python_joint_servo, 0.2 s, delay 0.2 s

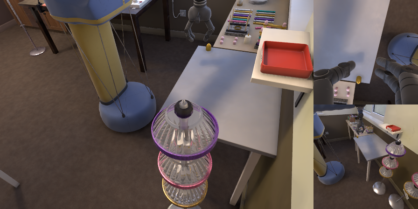R joints 99 24 -106 107 -71 6 -19, 703 2 942, -2 10 -100, -98 -21 0, 50, tips 0 -37 177, 15 36 178, -15 35 178. Torso joints 724. Base. Camera 1082 -972 1500, -42 56 -71, 85 51 -10
arm.servo_j([1.722, 0.419, -1.843, 1.859, -1.240, 0.105, -0.340])
arm.gripper.move(0.050)
arm.move_thumb(0.000, -0.037, 0.177)
arm.move_index(0.015, 0.036, 0.178)
arm.move_middle(-0.015, 0.035, 0.178)
torso.move(0.724)
base.move(0.000, 0.000, 0.000)

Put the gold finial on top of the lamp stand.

arm.servo_j([1.686, 0.218, -1.875, 1.747, -1.230, 0.079, -0.458])
torso.move(0.725)
